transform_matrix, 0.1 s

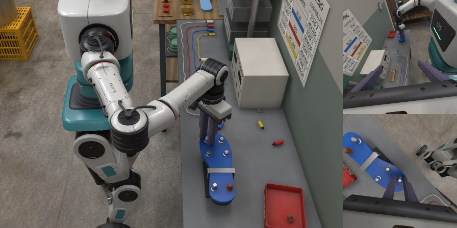R 366 -339 96, 0 0 -100, -55 84 0, 25. L 318 175 362, 18 -73 -66, -98 -14 -11, 128. Base. Camera 185 -1132 956, 6 73 -69, 100 -8 0
right matrix: -0.836 -0.548 -0.002 0.366 -0.548 0.836 0.000 -0.339 0.002 0.001 -1.000 0.096; gripper: 0.025
left matrix: 0.006 -0.984 0.180 0.318 -0.666 -0.138 -0.733 0.175 0.746 -0.115 -0.656 0.362; gripper: 0.128
base: 0.000 0.000 0.000

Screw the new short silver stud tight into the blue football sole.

right matrix: -0.833 -0.554 -0.002 0.366 -0.554 0.833 0.000 -0.339 0.001 0.001 -1.000 0.096; gripper: 0.000
